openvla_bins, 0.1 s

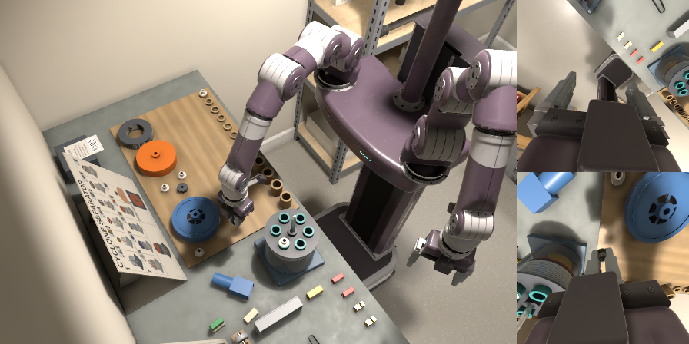R -65 138 1342, -2 57 82, -77 -53 35, 14. L 403 224 1057, -1 57 82, -90 -36 24, 94. Base. Camera 1313, 1 -57 -82

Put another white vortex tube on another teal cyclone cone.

138 130 114 128 124 122 1 128 128 128 128 128 128 255 128 128 128
